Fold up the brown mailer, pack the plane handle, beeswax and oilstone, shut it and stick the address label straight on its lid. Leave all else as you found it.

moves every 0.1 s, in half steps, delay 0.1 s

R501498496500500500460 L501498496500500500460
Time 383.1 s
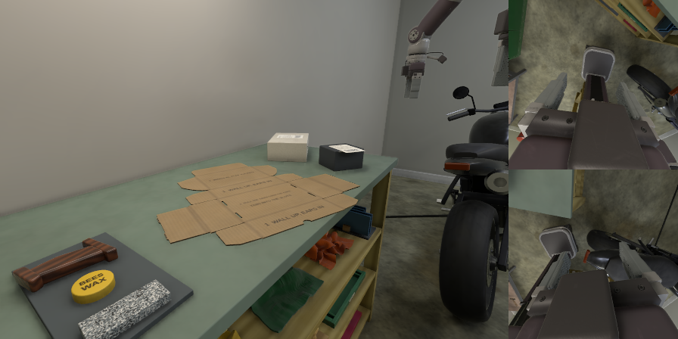C517 R663510527501600500532500595094e683408477 L618499373500600500533500594094e653387347

R491498474500502500460 L492502500500502500460
R473496438500506500460 L476506503500506500460
R459496408502510501460 L459508504500510500460
R452496394500512500460 L448510505502512501460
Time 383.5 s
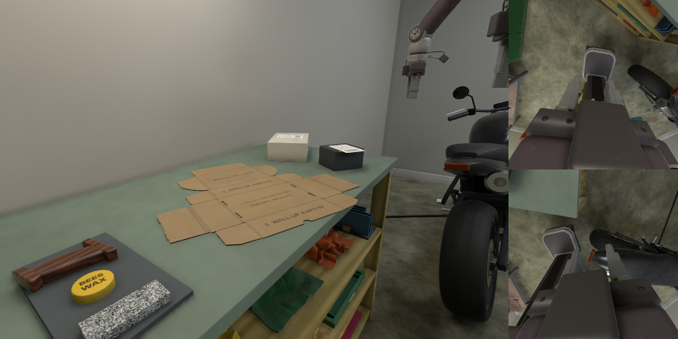C517 R656510514501600500537499593004e680404471 L612500374501600499538500593005e649389349

R450496389499512502483 L446512507502512501482
R452496389499514502500 L445512511501512502500
R452498388498514501500 L447512511499512502500
R452498389498512501500 L447512509499514502500
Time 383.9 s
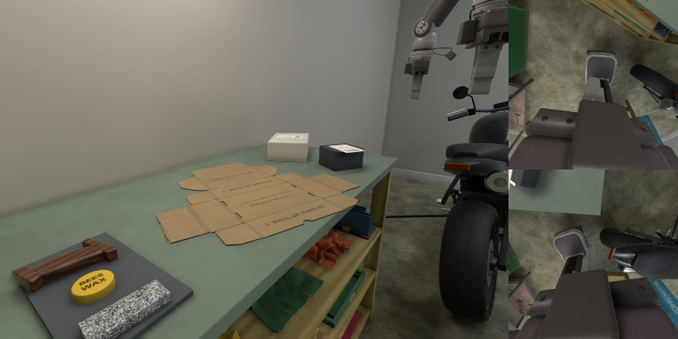C517 R646510490500600501546499589000e675398459 L600503377501600499546500589000e640393353

R450498387498512499500 L445512511501514502500
R450496389498512499500 L445512509501512502500
R450496387498512501500 L443512510501512502500
R452496389498512501500 L445512511501514502500
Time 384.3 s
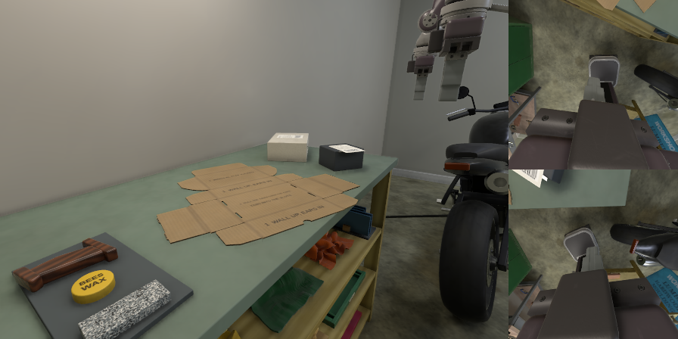C517 R636509470501600501553499585000e669395446 L589506379500600500554500584000e632399355

R452498389498512501500 L449510510499512502500
R450498387498512501500 L452510508500512500500
R456498397498512501500 L458508508502510501500
R462498411498510501500 L465506506501508502500
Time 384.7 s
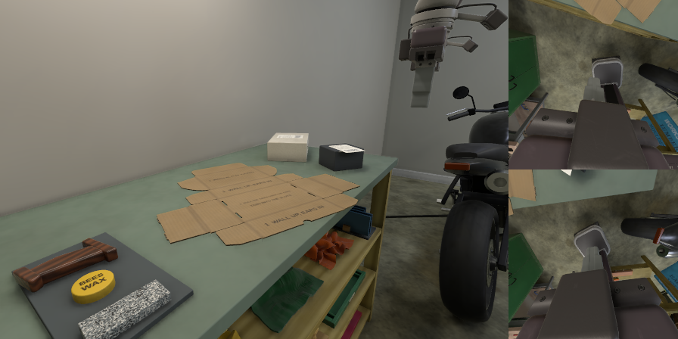C517 R624509445501600501561499579000e664395434 L577509381501600500561499579000e625405357

R475498438498506501500 L478504504
R490498472 L493500502499502502500
hold
R502498501
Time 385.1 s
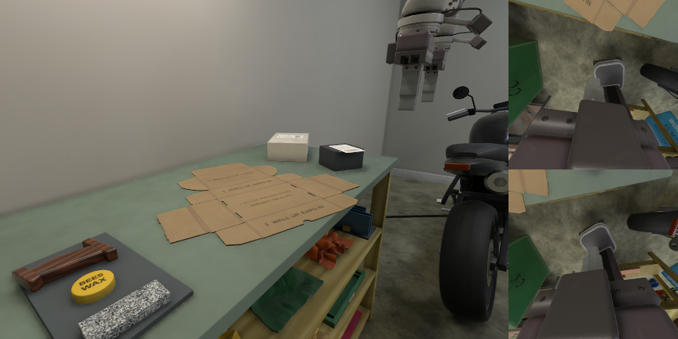C517 R622509439500600501563499578000e662395430 L575509382500600500563500578000e623407358

hold
hold
R501498498
L503498497
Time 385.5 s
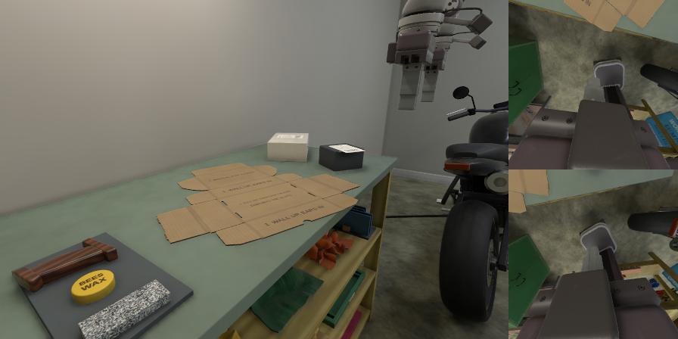C517 R622509439500600500562500578000e662395430 L575509382500600500563500578000e623407358

hold
R502498499
hold
R502498499
hold
B504503498
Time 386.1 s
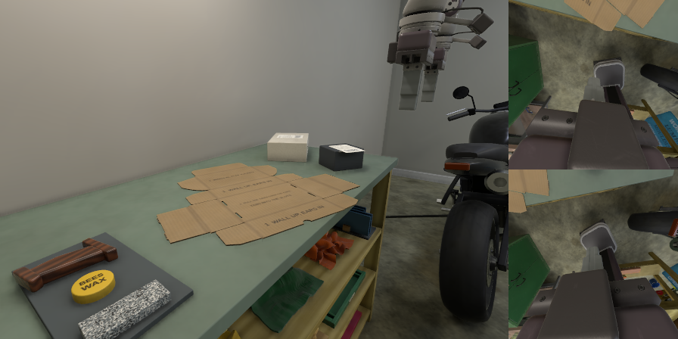C517 R622509439500600500562500578000e662395430 L575509381500600500563500578000e623407358

B509509494
B516516490
B522521486
B529527483
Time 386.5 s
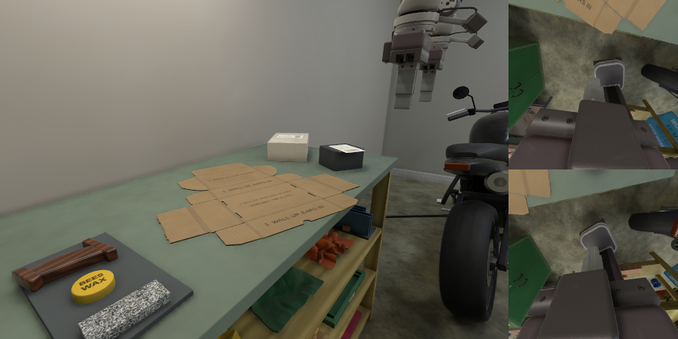C517 R618509439500600500564500577000e656395428 L570509382499600500564501577000e615407356

B534532479
B538536476
B543539474
B547542472
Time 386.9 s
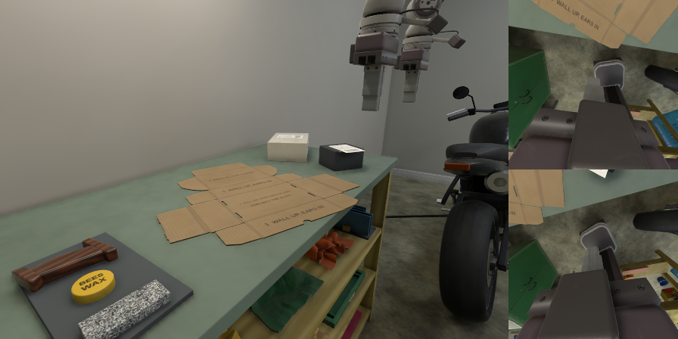C517 R603509436500600500569500572000e640395423 L551509382500600500569500572000e594407354

B549545470
B550547469
B552548468
B552548468
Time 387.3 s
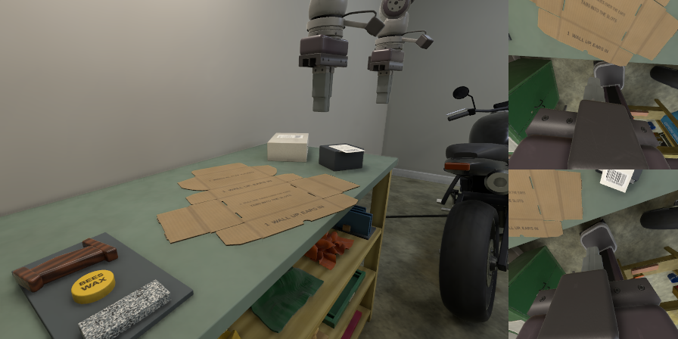C517 R582509434500600500575500566000e618395417 L526509385500600500575500566000e565407353

B552548468
B551546469
B548544471
B545542472
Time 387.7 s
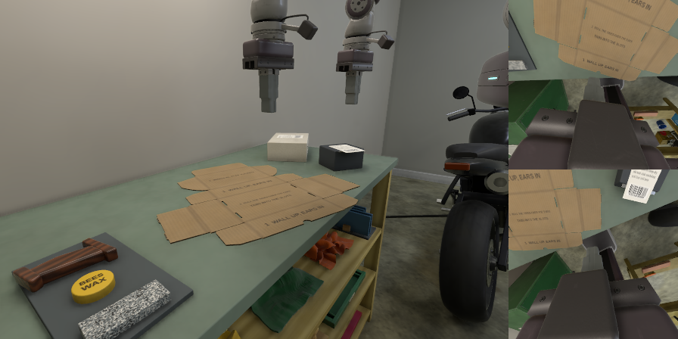C517 R561509434500600500581500559000e595395414 L500509390500600500581500558000e537407355

B541538475
B536533478
B532529481
B526524484
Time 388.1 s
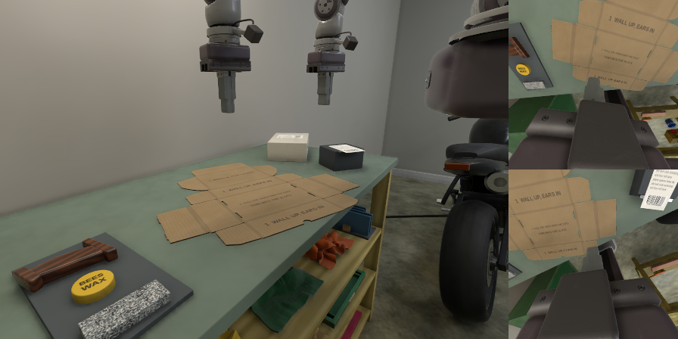C517 R544509435500600500585500552000e578395413 L480509396500600500585500552000e516407358

B520519487
B514513491
B507507496
hold
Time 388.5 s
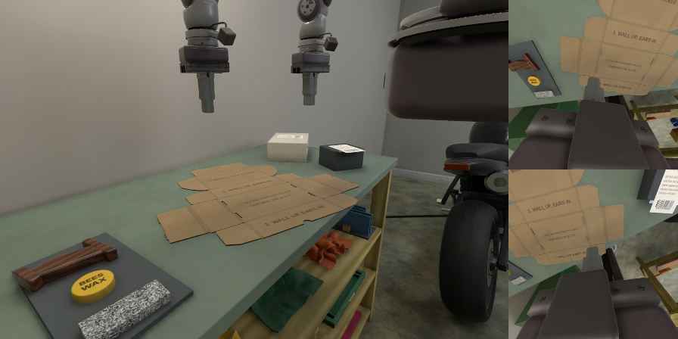C517 R536509436500600500587500550000e571395413 L471509400500600500587500549000e508407360

hold
hold
hold
hold
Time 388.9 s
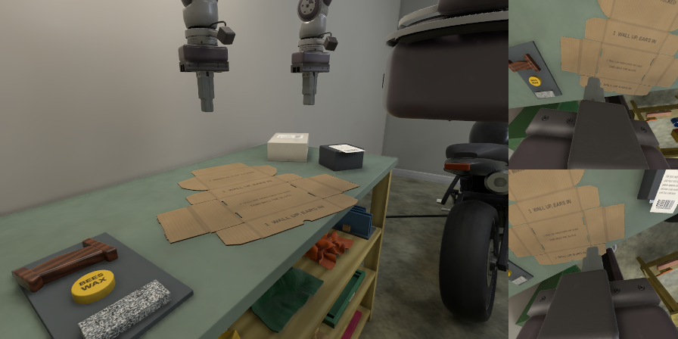C517 R537509436500600500587500550000e571395413 L472509400500600500587500549000e508407360

hold
hold
hold
hold
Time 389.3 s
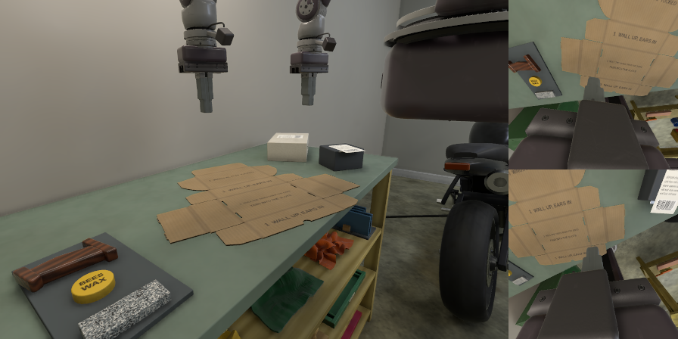C517 R537509436500600500587500550000e571395413 L472509400500600500587500549000e508407360

hold
R501502498 L501502498
R501508498e498512501 L501508498e499512502
R501518498e500522500 L501518498e500522500
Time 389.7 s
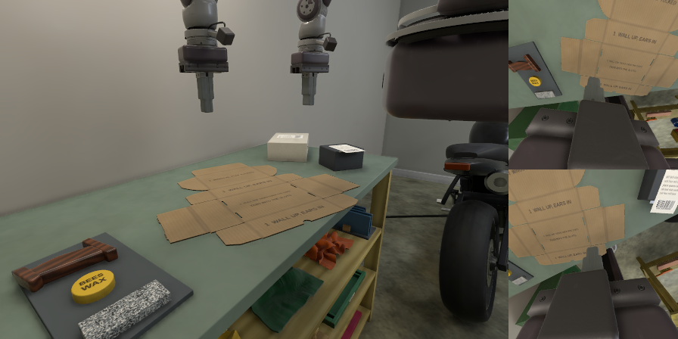C517 R537510436500600500587500550000e571396413 L472510400500600500587500549000e508408360

R502530499e500534500 L502530499e500534500
R502538499e499540502 L502538499e499542502
R502548499e495546503 L502546499e497548503
R501552498e493550504 L502552499e496548505
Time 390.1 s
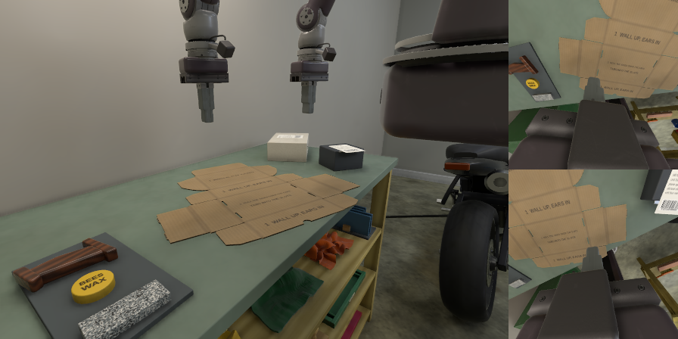C517 R537518436500600500587500550000e570404413 L472518400500600500587500549000e507416360

R501546498e497546503 L502548499e497546503
R502540499e499542502 L501540498e500544500
R502538499e499542502 L501536498e500542500
R502540499e498544501 L502540499e498542501
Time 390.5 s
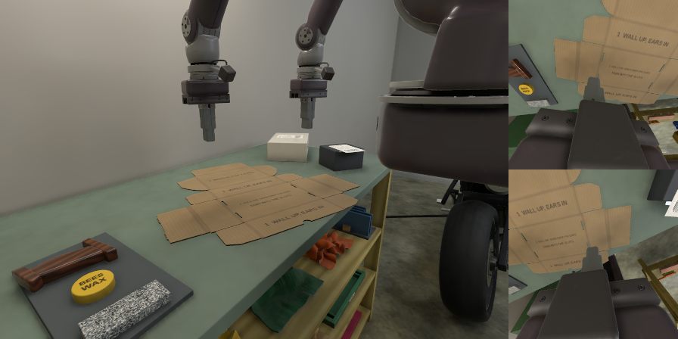C517 R537527436500600500587500550000e570413413 L472527400500600500587500549000e507426360

R502540499e500542500 L502540499e499542502
R502540499e499542502 L500540500e500544500
R501538498e500542500 L500536500e500542500
R501538498e500542500 L501538498e500542500
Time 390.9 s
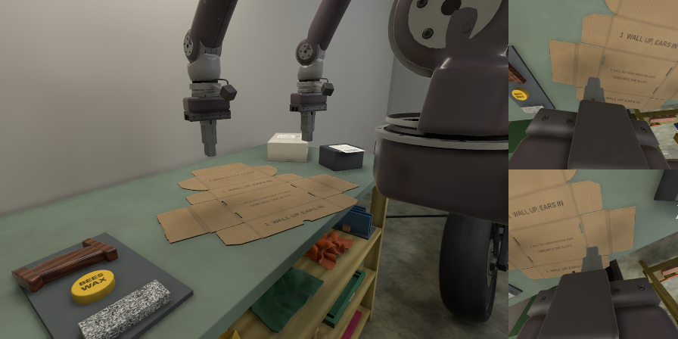C517 R537536436500600500587500550000e570423413 L472536400500600500587500549000e507435360

R501540498e499542502 L503540497e500542500
R502540499e498542501 L502540499e499542502
R502538499e500542500 L502538499e500542500
R502538501e500542500 L501538498e500542500
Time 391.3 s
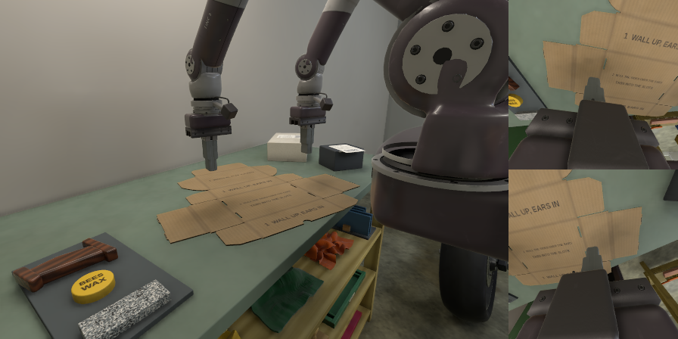C517 R537545436500600500587500550000e570431413 L472545400500600500587500549000e507444360

R501540498e499542502 L501538498e498542501
R501540498e498542501 L502540499e499542502
R501536498e500540500 L502538501e500542500
R502538499e500542500 L501538498e500542500
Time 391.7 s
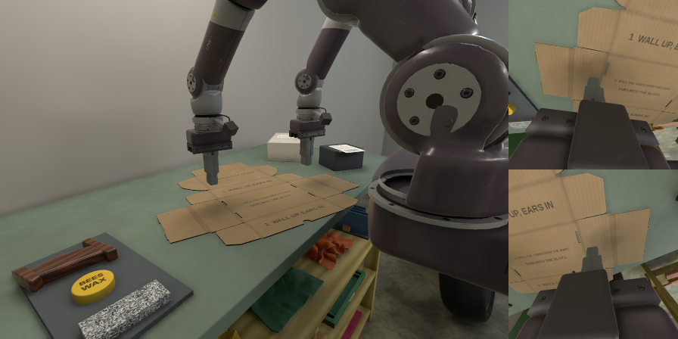C517 R537554436500600500587500550000e570440413 L472554400500600500587500549000e507452360

R502536499e502540499 L501534498e501540498
R502524501e505534497 L501524498e503534497
R502514499e505522497 L502514499e502522499
R501504498
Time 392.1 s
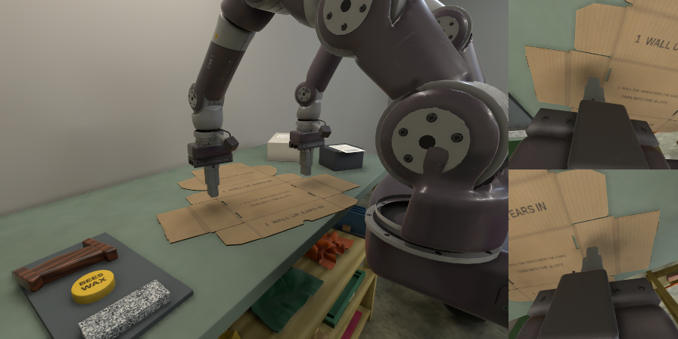C517 R537561436500600500587500550000e571447413 L472561400500600500587500549000e508459360

hold
hold
hold
hold
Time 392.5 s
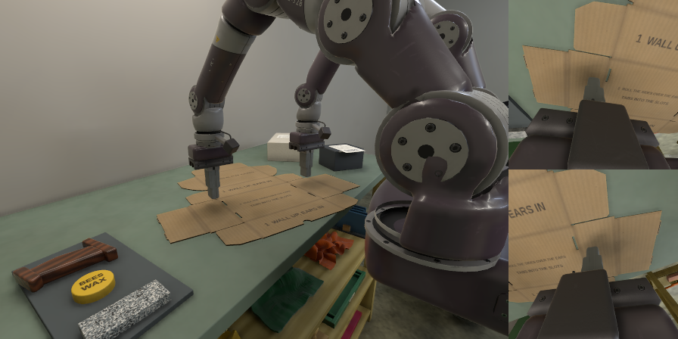C517 R537561436500600500587500550000e571447413 L472561400500600500587500549000e508459360

R501522498 L502520494
R497542497500498500500 L501538490500498500500
R496536499 L500532492
R498520499 L501518496
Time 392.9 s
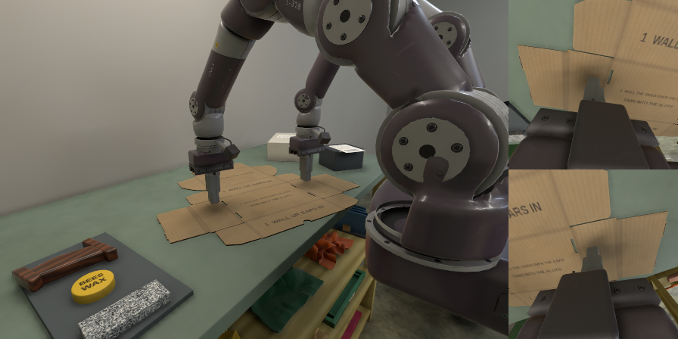C517 R536567436501600500586500550000e567451415 L472566398500600500587500550000e506462361

R502510499 L502510499
R502508499 L502508499
hold
R502508499500500500500
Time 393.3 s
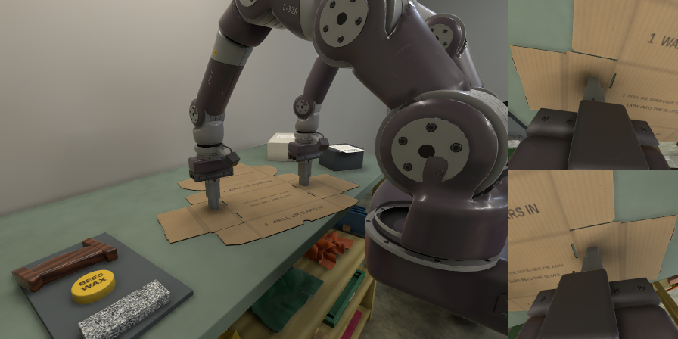C517 R536568436500600500586500550000e566452415 L472568398500600500587500550000e506463361

hold
L501504498
hold
R499508504500496500500 L501506496500496500500
R492508512500492500500 L500506492500490500500
R480508523502486501500 L502508488500486500500
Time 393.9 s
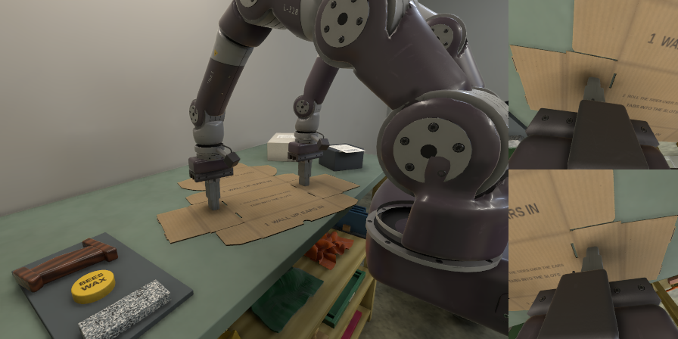C517 R535568437500600500585500553000e566452416 L472568398500600500585500553000e505463361

R470508531502480501500 L501508484500480500500
R462508535502476501500 L504508480500476500500
R459508538501474502500 L504508478498474499500
R458508535501474502500 L506508479499476498500
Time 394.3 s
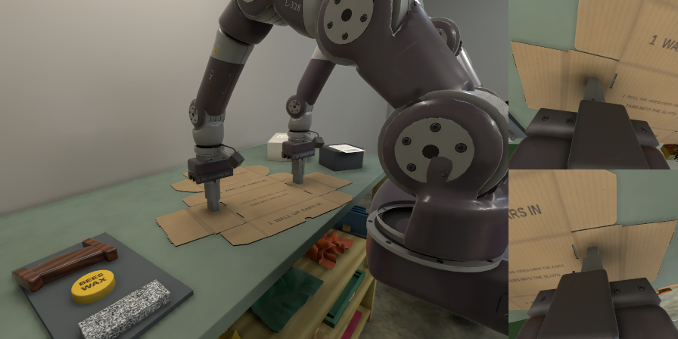C517 R530568442501600500577500564000e563456419 L472568395499600501577500564000e506461359

R462508530502478501500 L508508481499478498500
R470506522502482501500 L507508485498482499500
R483504516501488502500 L507504485498488499500
R509486505 L512486472
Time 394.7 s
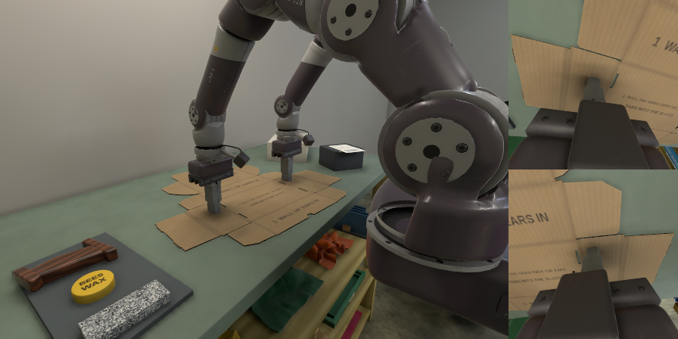C517 R523568448500600500566500575000e560459421 L473568392499600501566500575000e506460358

R538466493 L520468454
R573464478 L532464428
R600474472 L543474404
R609484470 L546484397
